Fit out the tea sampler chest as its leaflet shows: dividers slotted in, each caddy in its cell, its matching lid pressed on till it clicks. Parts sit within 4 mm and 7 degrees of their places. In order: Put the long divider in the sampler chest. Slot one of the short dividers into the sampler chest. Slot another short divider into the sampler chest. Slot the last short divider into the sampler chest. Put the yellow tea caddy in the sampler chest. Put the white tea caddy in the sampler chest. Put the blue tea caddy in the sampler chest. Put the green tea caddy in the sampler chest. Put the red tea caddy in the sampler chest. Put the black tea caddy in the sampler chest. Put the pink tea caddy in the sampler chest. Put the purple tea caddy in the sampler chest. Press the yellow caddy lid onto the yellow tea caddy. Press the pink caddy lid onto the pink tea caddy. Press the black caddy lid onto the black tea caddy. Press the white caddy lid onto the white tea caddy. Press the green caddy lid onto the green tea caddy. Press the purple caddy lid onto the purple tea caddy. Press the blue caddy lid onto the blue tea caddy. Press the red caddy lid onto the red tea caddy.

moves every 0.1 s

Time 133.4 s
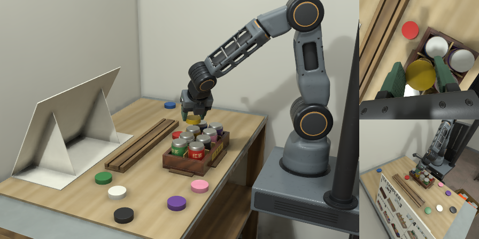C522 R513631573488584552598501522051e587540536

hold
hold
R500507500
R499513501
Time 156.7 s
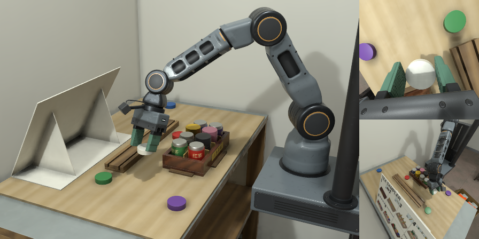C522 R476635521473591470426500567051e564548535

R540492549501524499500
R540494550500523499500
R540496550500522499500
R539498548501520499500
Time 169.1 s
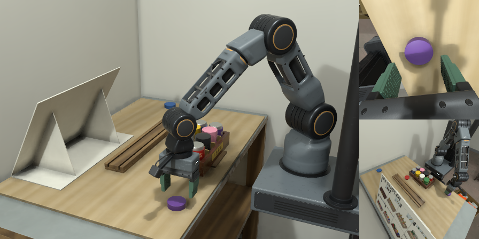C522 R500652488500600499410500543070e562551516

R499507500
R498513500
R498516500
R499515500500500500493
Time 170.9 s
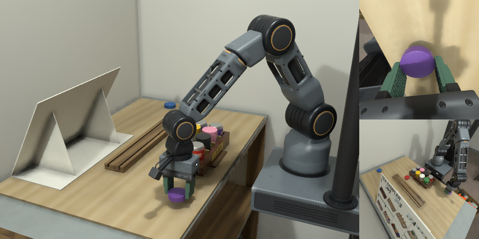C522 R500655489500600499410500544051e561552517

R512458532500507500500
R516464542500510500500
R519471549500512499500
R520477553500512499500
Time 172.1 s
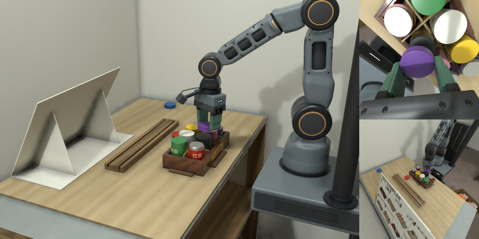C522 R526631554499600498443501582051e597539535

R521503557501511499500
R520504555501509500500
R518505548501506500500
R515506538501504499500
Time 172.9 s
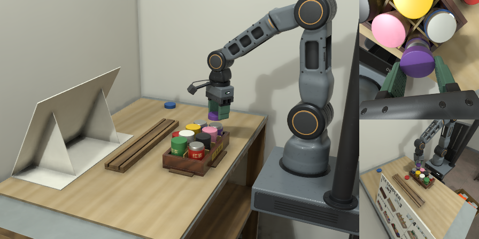C522 R536633578500600499454500589051e596539538

R500502501
R501508500
R502515500
R501515500
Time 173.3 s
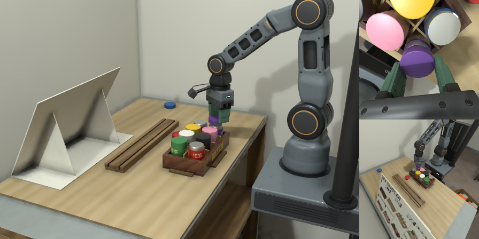C522 R536637578500600499454501589051e594539539

R500512500
R500510500
R500509500
R500508500
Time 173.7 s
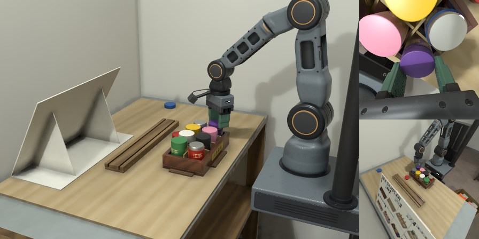C522 R536641578500600499454501589051e592539541

R500507500
R500505500
hold
R500503500500500500500
R500502500
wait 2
R500500500
hold
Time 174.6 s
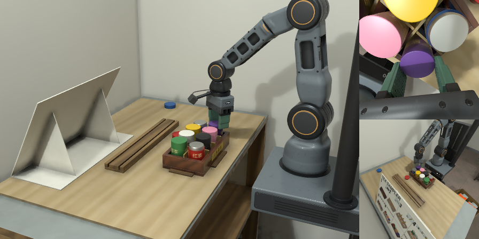C522 R536642578499600499454500589051e591539541

hold
hold
R500500500500500500514
R500500500500500500507
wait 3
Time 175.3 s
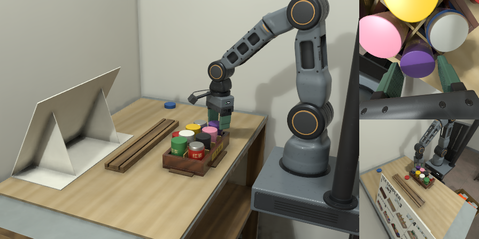C522 R536642578499600499454500589058e591539541

hold
hold
hold
R500491500
R498483504500501501512
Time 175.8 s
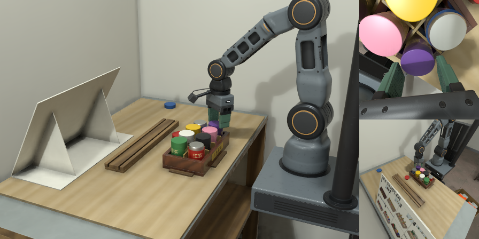C522 R536641578499600499454500589058e592539540

R489482522497504506500
R479488542494507511500
R474494555493510515500
R472496557493511518500
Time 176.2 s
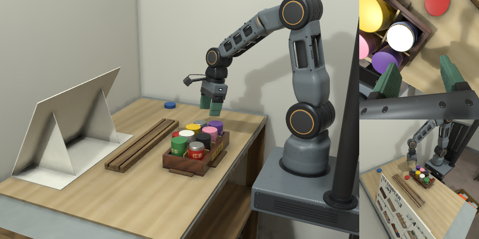C522 R528635596482598492464501593070e588541546

R472498558494511519500
R471500559495511519500
R471501559496511519500
R472502559496511519500
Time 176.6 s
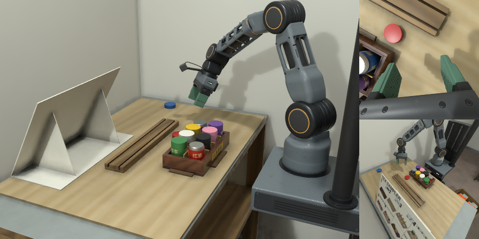C522 R516635620455589490479501598070e581546562

R472504559497511519500
R472505560498511519500
R472506559499511519500
R473508559499511518500
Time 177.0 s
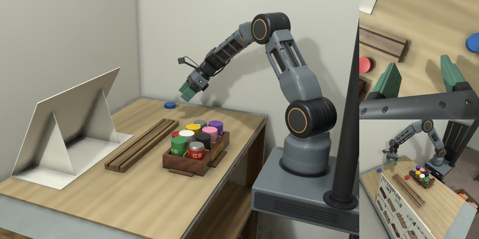C522 R505637645432573496494500600070e575558579

R473511559499510517500
R474513559500509516500
R475517557501508514500
R476519553501507511500
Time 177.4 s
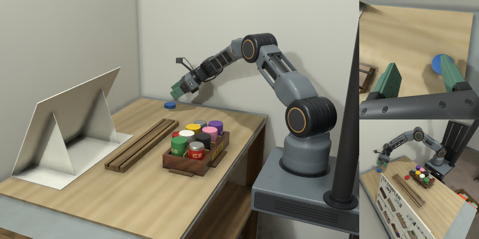C522 R495643669419558504505501600070e570577595

R480520542501505508500
R486518529501503505500
R493511515
hold
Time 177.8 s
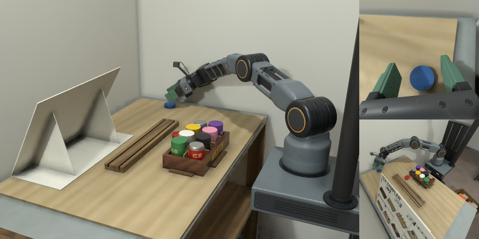C522 R490649679416553507509500600070e567596603

hold
hold
R499507499
R499513498
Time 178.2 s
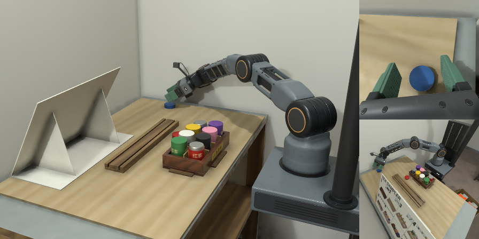C522 R490651679416553508509500600070e567597603

R499518499
R499516500500500500493
R500512500
R500507500
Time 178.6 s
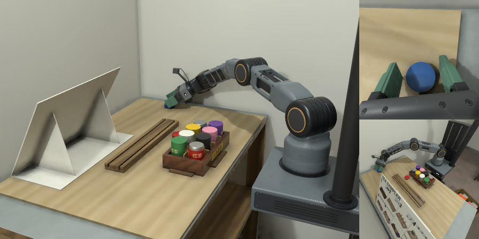C522 R490656679416553507509500600063e567600603

R500504500
R500502500
hold
R500499500500500500478
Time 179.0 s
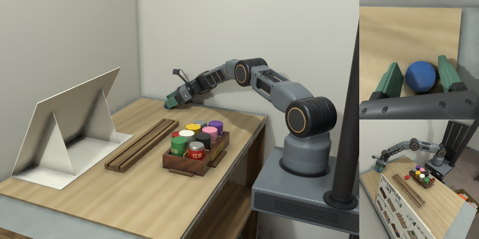C522 R490657679416553507509500600059e567601603

R500500500
hold
hold
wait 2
R500494500
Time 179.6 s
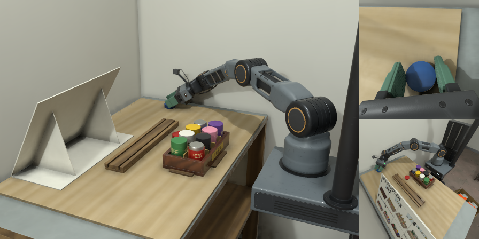C522 R490657679416553507509500600051e567601603

R501487497500498500500
R504477482500490500500
R509472464500480500500
R513473452500471500500
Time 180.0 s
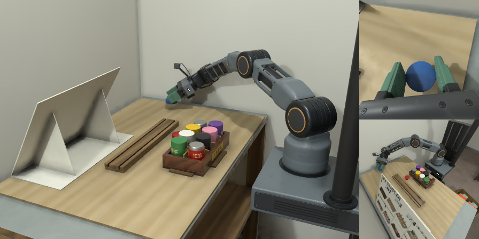C522 R492647669416553492490500600051e568593602

R515478446499465500500
R515483445499463500500
R516484444500463500500
R517486444500463500500
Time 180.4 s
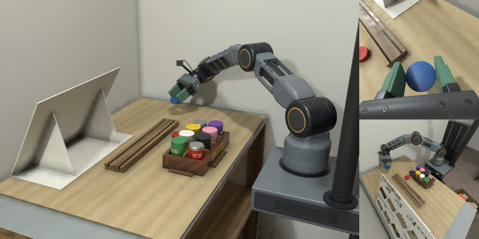C522 R498640646430553452443500582051e569586599

R518487444499463500500
R519488444499463499500
R520489444500463499500
R520489443500463500500
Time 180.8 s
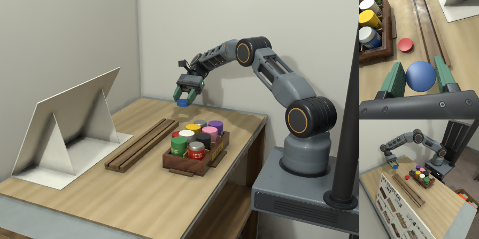C522 R506635623464554424410501543051e565580594

R520490443499463500500
R521490442499463500500
R522490441500464500500
R522491441500466500500
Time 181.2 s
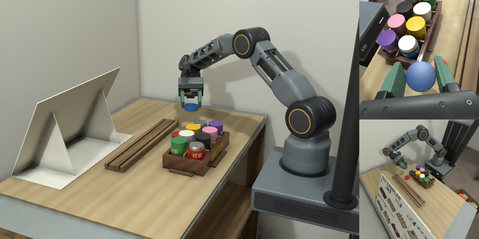C522 R514631599505553416400500494051e561571584

R522493443500470499500
R518495451499478499500
R514496461500486500500
R507498478500493500500
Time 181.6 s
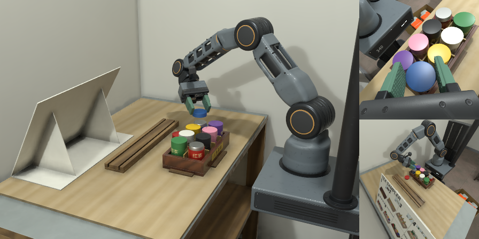C522 R521629581529553420406501467051e560561572

R502500491
R500501499
hold
R500501500
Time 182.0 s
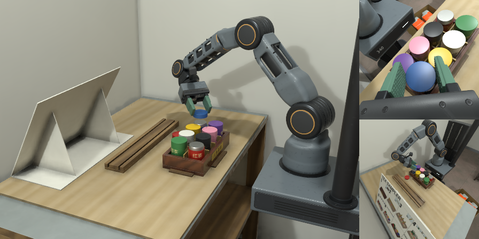C522 R521630580529553420406501466051e561560571

R501507500
R501514499
R501515499
R500512500
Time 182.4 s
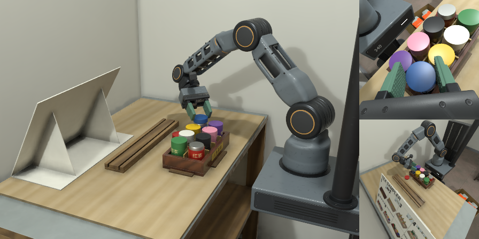C522 R522635580529553420406501466051e559561572

R500509500
R500509500
R500509500
R500507500
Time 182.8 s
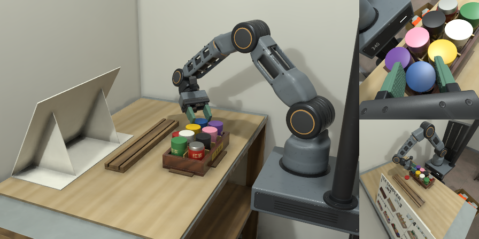C522 R522638580529553420406501466051e558563573

R500504500
hold
R500502500
R500501500
hold
hold
R500500500500500500500
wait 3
R500500500500500500515
R500500500500500500507
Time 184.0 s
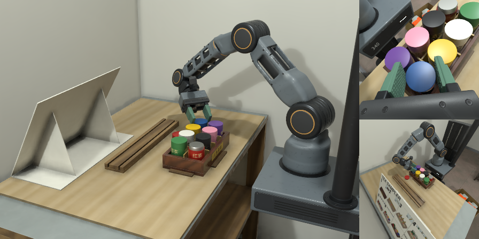C522 R522638580530552420406501466051e558563573

hold
hold
hold
hold
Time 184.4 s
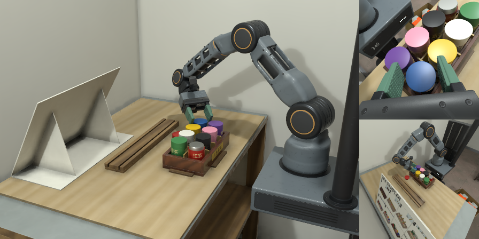C522 R522638580530552420406501466058e558563573

hold
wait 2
R500491500
R499483501502499501512
R493483507509490505500
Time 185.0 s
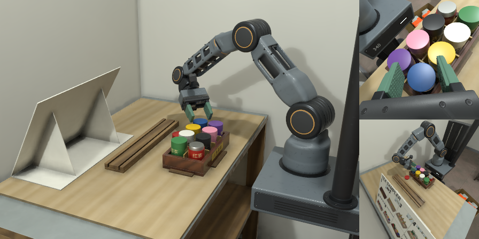C522 R521635580530554421406501466058e559562572

R485490513517480508500
R479501517521475512500
R478511519522474515500
R476523521521474517500
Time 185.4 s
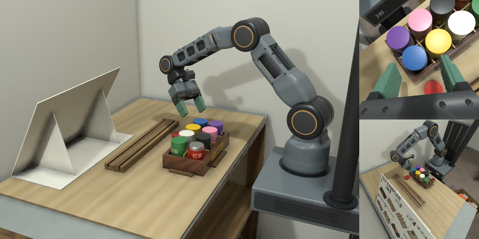C522 R514634587540577450422500438070e556560566

R474533520518475518500
R478539516512482514500
R485538511507490508500
R493525505503495504500
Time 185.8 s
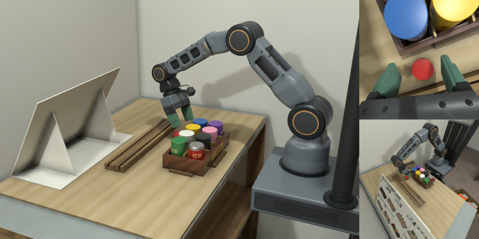C522 R505648594534591476441501419070e552564565

hold
R500501500501500501500
hold
hold
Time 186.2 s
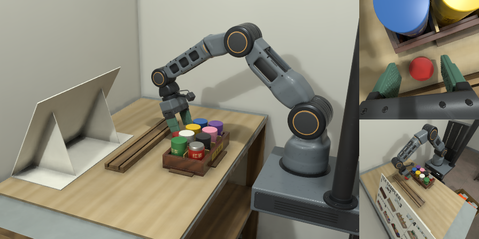C522 R504651594533592478442501418070e551564565

R501506501
R501513501
R500517501
R500516500500500500493
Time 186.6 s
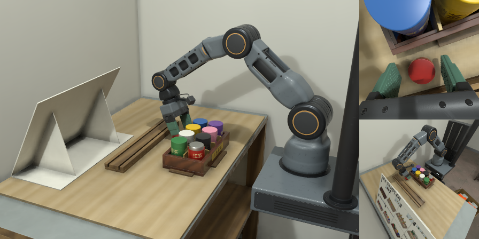C522 R505655594533592478442501418070e550566566

R500513500
R500508500
R500504500
hold
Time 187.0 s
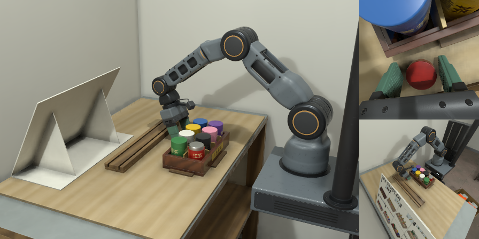C522 R505659594533592478442501418063e549568567

hold
R500499500500500500477
hold
R500500500
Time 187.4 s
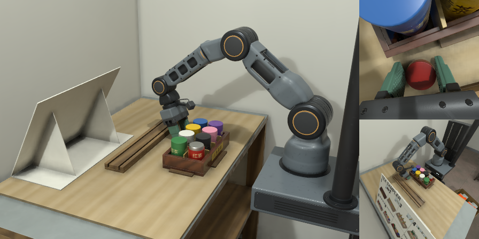C522 R505659594533592478442501418051e549568567

hold
hold
hold
R500482500
R500464498500501500500
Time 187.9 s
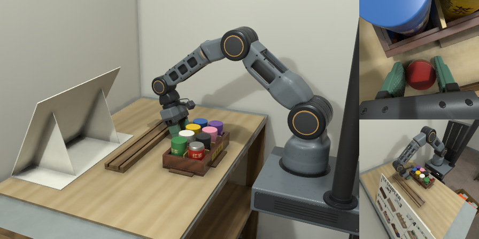C522 R505657594533592478442501418051e549567566

R502452488500504500500
R505452476499507499500
R508458462499511500500
R510467452500515500500
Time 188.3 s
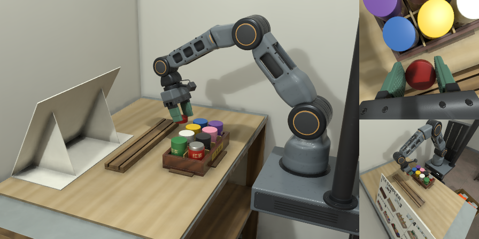C522 R506638585530592475435501424051e558556559

R510477446500518499500
R510484443499519499500
R511490441499520500500
R512494440499519500500
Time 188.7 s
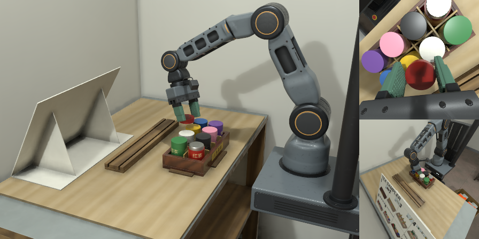C522 R510630562523592468417501444051e569546548

R512499441499517500500
R511502443499516500500
R510505451499512500500
R508506462499507500500
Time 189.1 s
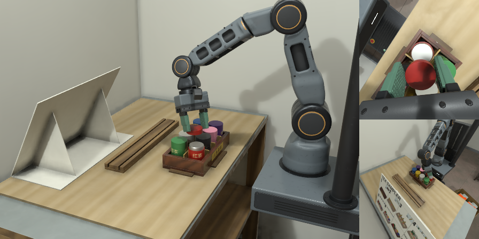C522 R515630538515592464407501464051e579542540

R505505479
R502502492500501500500
hold
hold
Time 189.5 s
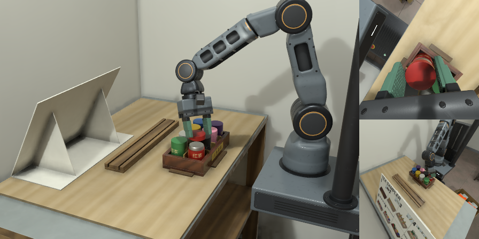C522 R516632533514592463406501466051e580541538

R499508501
R498516502
R498516501
R500512501
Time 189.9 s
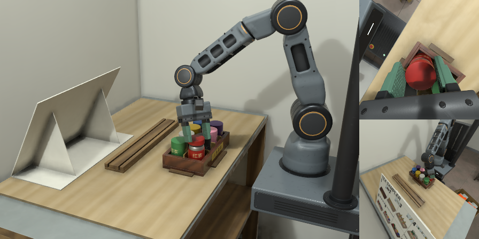C522 R515636533514592463406501466051e577542539

R500509500
R500509500
R500509500
R500507500
